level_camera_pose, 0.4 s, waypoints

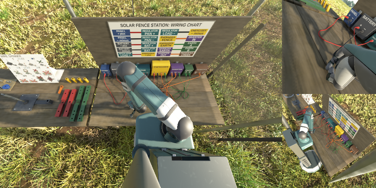R -102 896 284, -13 99 -9, -57 0 82, 0, tips 11 44 104, 20 45 106, 7 45 63. Base. Head 0 64. Camera 897, 0 90 44, 100 0 0
R475724321487599491443500582000t500500500i500500500m500500500 B500500500 E500500

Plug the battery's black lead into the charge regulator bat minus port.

R467724319489599491436500577000t507504499i501497497 B500500502
